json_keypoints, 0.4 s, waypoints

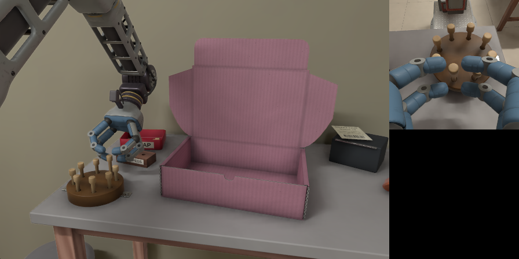R 740 -32 845, -78 4 -63, 4 100 1, 17, tips 19 -16 130, 18 16 130, -18 16 130, -18 -16 130. Camera 140 -336 1130, 93 17 -31, 18 -98 1
{"arm": {"points": [833.6, -36.4, 920.1, 739.4, -50.1, 844.9, 740.9, -13.6, 845.1], "thumb": [18.5, -16.3, 130.3], "index": [18.4, 16.2, 130.4], "middle": [-18.4, 16.0, 130.2], "ring": [-18.4, -15.8, 129.9]}}

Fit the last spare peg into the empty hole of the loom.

{"arm": {"points": [833.5, -37.3, 919.1, 739.4, -45.2, 843.9, 740.5, -20.5, 844.1], "thumb": [18.5, -10.3, 130.3], "index": [18.4, 9.7, 130.5], "middle": [-18.4, 10.0, 130.3], "ring": [-18.4, -10.9, 129.9]}}
